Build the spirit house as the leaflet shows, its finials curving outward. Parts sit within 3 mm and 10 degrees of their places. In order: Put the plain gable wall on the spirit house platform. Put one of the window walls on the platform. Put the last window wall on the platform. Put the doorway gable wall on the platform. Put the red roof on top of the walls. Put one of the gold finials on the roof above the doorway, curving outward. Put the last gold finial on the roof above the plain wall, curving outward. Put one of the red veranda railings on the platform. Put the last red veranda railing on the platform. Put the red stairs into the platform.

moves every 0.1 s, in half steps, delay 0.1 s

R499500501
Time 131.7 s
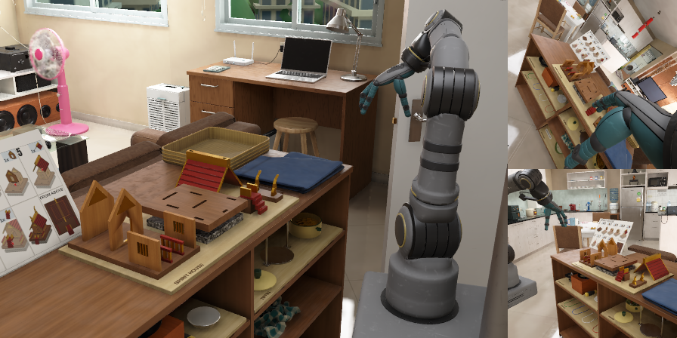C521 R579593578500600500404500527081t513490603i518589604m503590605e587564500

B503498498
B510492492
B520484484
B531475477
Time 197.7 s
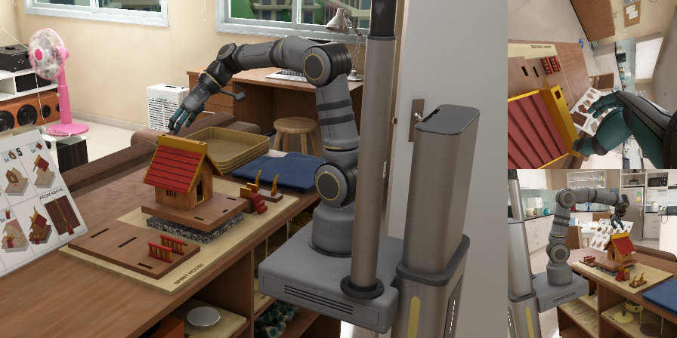C521 R457614618454585525450498414048t512509604i520569605m506570605e543566574

Rt500485500i495515499m499471476
Rt501483499i495516498m500473464
Ri495511498m502484470
Rt500494498m501494483
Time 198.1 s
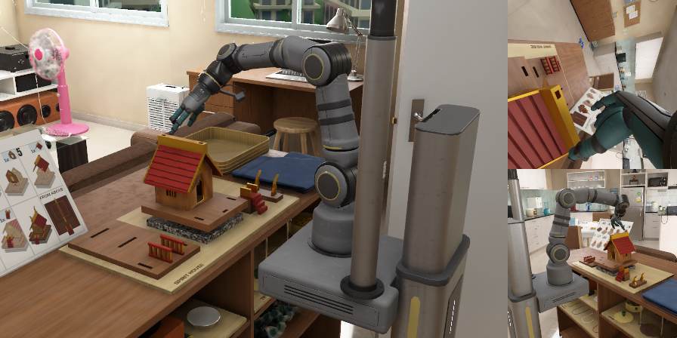C521 R457614618454585525450498414054t512496605i516584605m504542583e543566574

Rm500498494
Rm500499495
Rt500499500m500500496
R511502507497504500500t500510501i500495501
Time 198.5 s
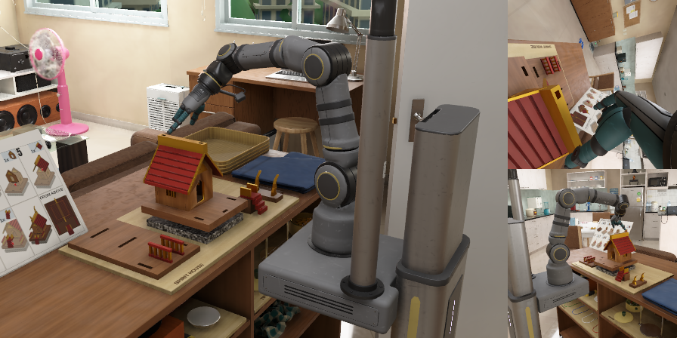C521 R457614618454585525450498414059t513490603i513587604m505536565e543566574

R534506516493514498500t500516502i500490501
R560508526487526497500t500516501i500488501
R581512532483538496500t500512500i500492499
R590512534481546495500t500511500i500493499
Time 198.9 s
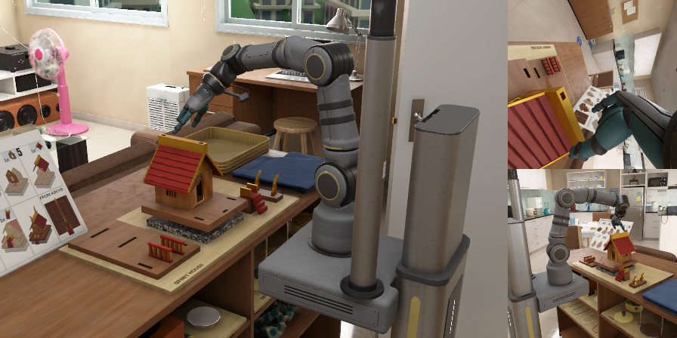C521 R461615620456586525445496417041t513503605i513577606m505536563e545565573

R596514538479550494500t500505500i500491500
R597514536479550494500t500504500i500494500
R597516539478550492500t500503500i500495500
R597516539478550492500i500496500
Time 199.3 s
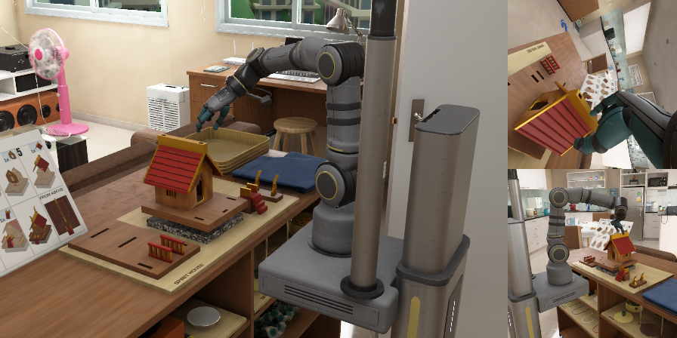C521 R476617625464590525426489434028t513511605i513568606m505536563e551564568

R597516539478550492500t500499500i500499500
R594518539479550494500t500504499i500494499m500500499
R590522540479550494500t500501500i500499500m500501500
R583530541479550494500t500505499i500495499m500500499
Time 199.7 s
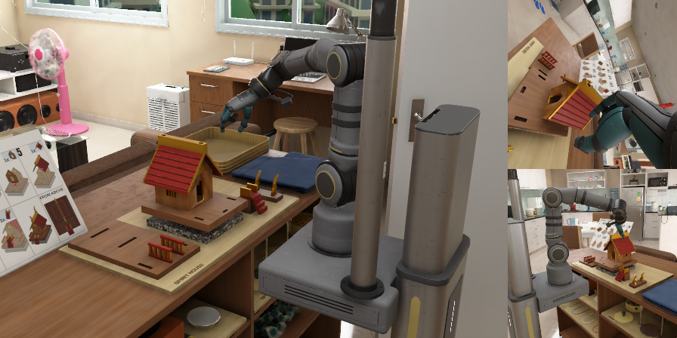C521 R491620631474594523411486457025t513513605i513564605m505536562e556564564

R577540543478550492500t500500501i500501500m500500501
R570548544478550492500t500499500
R561556546479550494500t500499500
R552564548479550494500
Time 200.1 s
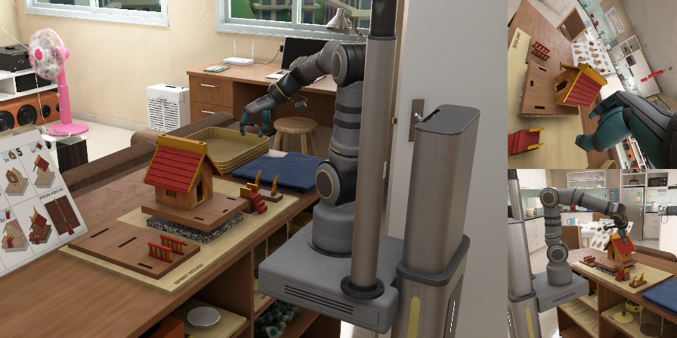C521 R504625637483597518402486484021t513515605i513562605m505536563e557564563

R544574547479552494500
R538582549479552494500
R534588547481552492500
R532590549481550492500
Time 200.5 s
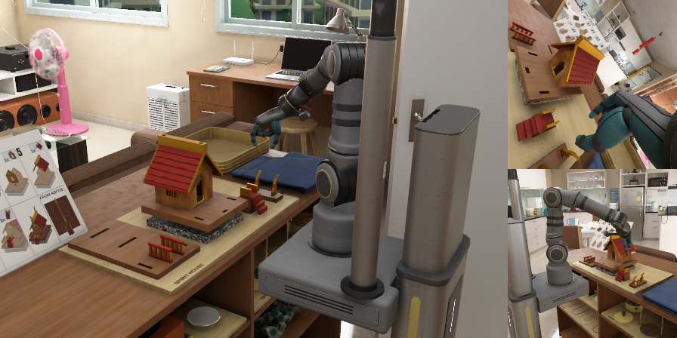C521 R512636644490599510402488513022t513515604i513563605m505537563e555564567

R529590548481550492500
R528588547479548494500
R524578542482542494500
R520560533486534496500
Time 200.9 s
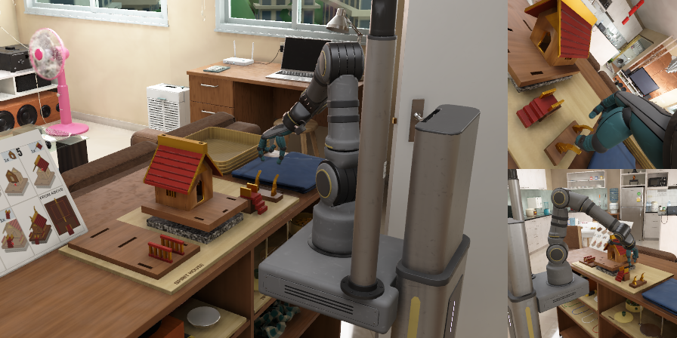C521 R517650651495600501408495540022t513515604i513563605m505537563e551565576

R512536521
hold
hold
hold
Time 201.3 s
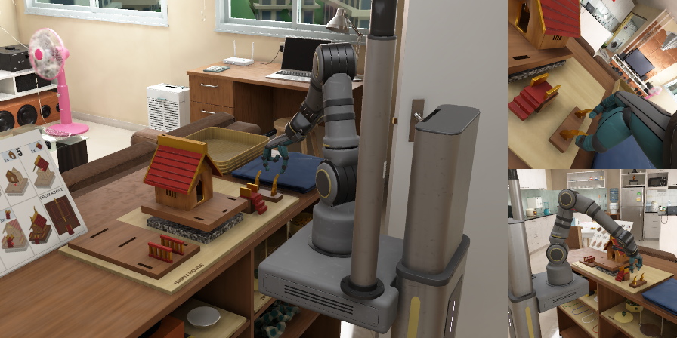C521 R520658655496600496415499553022t513515604i513563605m505537563e549567582

hold
R499524498t500505500i500496500
R499548498499500498500
R499568498i500496500
R500570500500502497500t500504500i500496500
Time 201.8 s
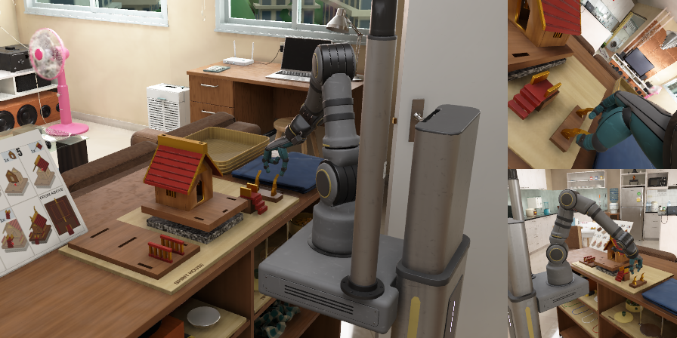C521 R520660655497600496415499553018t513518604i513561605m505537563e548567583

R502550499t500504500i500496500
R502528499i500496500
R500510500500500500500t500504500i500496500
Ri500496500
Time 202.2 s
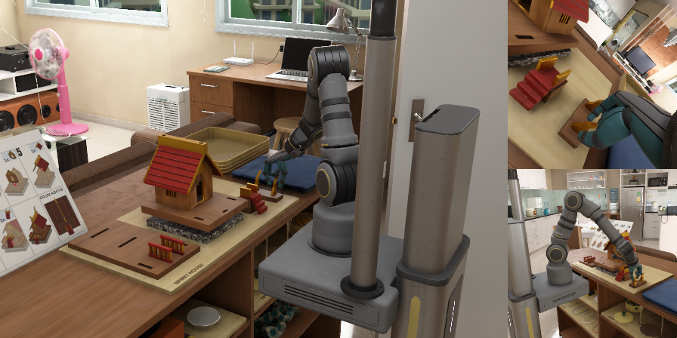C521 R520669655498600496416500554011t513522604i513557605m505537563e547569588

Rt500504500i500496500
Rt500504500i500496500
Rt500504500i500496500
Rt500504500i501496500
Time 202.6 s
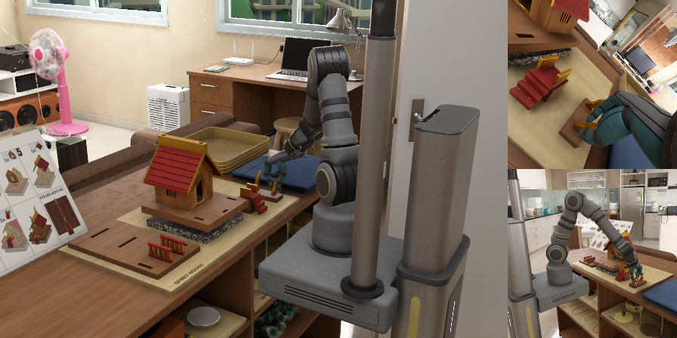C521 R520670655497600496415500553005t513526604i513552605m505537563e547569588

Rt500504500i501495500
Rt500504500
Ri500498500
Rt500503499i500496499m500500499
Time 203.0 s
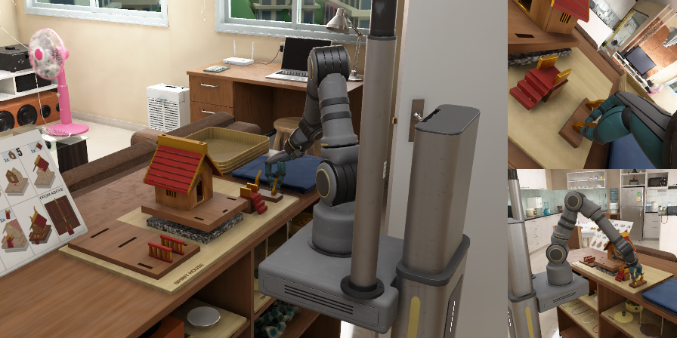C521 R520670655497600496415500553000t513530605i514548606m505537563e547569588

Rt500507497i501492497m500500497
Rt501510496i502489496
Rm500500497
Rt501511496i502490496m500500497
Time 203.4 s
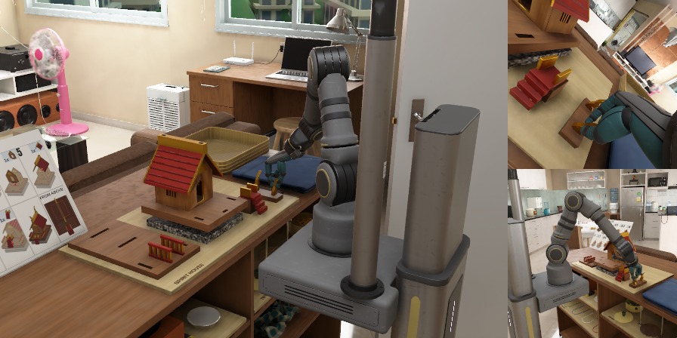C521 R520670655497600496415500553000t513531604i514547605m505537561e547569588

hold
Rm500500497
Rt501510497
hold
hold
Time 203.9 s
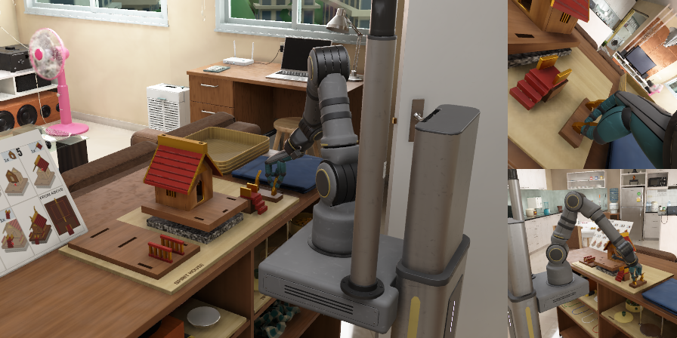C521 R520670655497600496415500553000t513531604i515547605m505537556e547569588

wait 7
R500472500
R499442498500502500500
R491408492500512500500
R480390482500524500500
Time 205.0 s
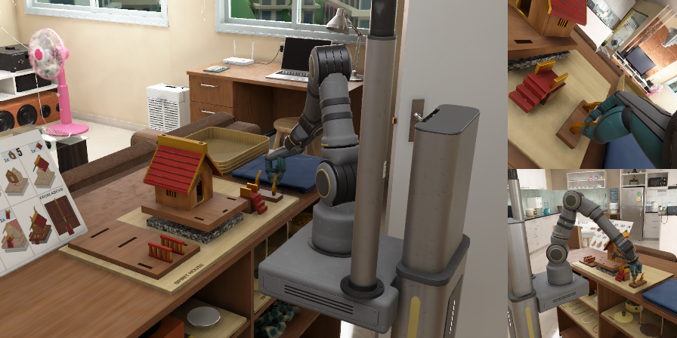C521 R520665654497600496416500554000t513531604i515547605m505537556e547568586

R471386474499536498500
R465390470497544500500
R462396466497550500500
R460398468498552501500
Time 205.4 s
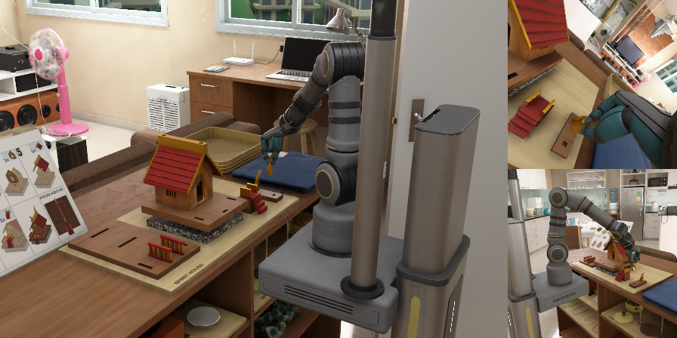C521 R516648651497600495427501568000t513531604i515547605m505537556e552564572

R459398466500554500500
R460398468500554500500
R462400466500554500500
R461402465500554500500
